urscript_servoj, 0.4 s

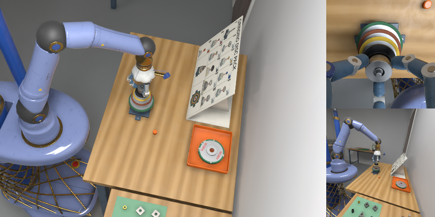R joints -45 17 -14 105 5 58 150, 413 236 156, 0 0 -100, -51 -86 0, 38, tips 0 -27 146, 20 14 146, -27 12 146. Torso joints 526. Base. Camera 559 -595 1402, -3 52 -86, 98 19 8
servoj([-0.7926, 0.2988, -0.2452, 1.8398, 0.0872, 1.0145, 2.6199])
rq_move(187)
set_thumb([0.000, -0.027, 0.146])
set_index([0.020, 0.014, 0.146])
set_middle([-0.027, 0.012, 0.146])
set_torso([0.526])
set_base([0.000, 0.000, 0.0000])

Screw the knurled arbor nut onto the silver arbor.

servoj([-0.6744, 0.2943, -0.1025, 1.8368, 0.0337, 1.0147, 1.7998])
rq_move(175)
set_thumb([0.000, -0.029, 0.146])
set_index([0.025, 0.015, 0.146])
set_middle([-0.027, 0.014, 0.146])
set_base([0.000, 0.000, 0.0001])
